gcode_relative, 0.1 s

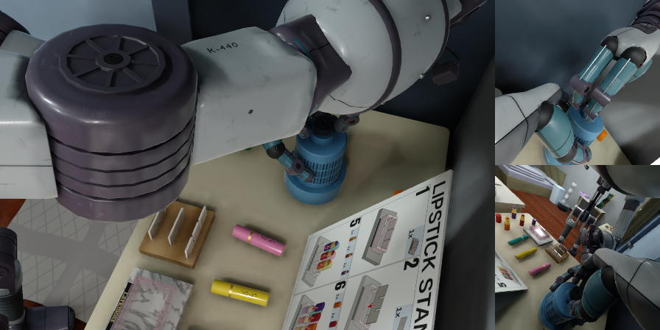R 747 -1 165, 0 0 -100, -99 16 0, 35, tips 22 30 153, 34 86 155, 9 85 154. L 746 1 90, 69 -50 -52, -60 -80 -1, 73, tips 22 -10 153, 34 -104 155, 9 -104 155. Base. Camera 565 -497 785, 8 57 -82, 99 -13 0

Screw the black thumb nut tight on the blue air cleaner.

T1 G91 G1 X-0.4 Y0.2 Z0.0 A-0.3 B0.1 C-0.4 S23.4
T1 M100 (thumb) 0.0 4.0 0.0
T1 M100 (index) 0.0 -4.0 0.0
T1 M100 (middle) 0.0 -3.0 0.0
T2 G91 G1 X0.0 Y0.0 Z0.0 A0.0 B0.0 C0.0 S58.5
